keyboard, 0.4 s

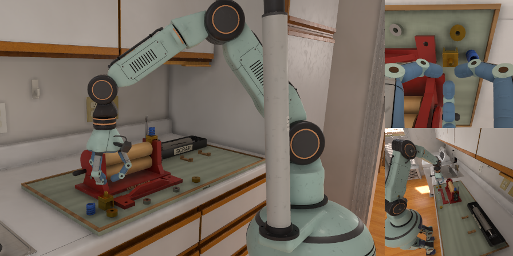R -220 335 846, 1 100 0, -94 1 -33, 20, tips 0 -18 132, 15 9 132, -15 9 132. Base. Camera 426, 1 21 98, 100 -4 0

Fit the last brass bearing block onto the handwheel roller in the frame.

> a1 f1 s1 q1
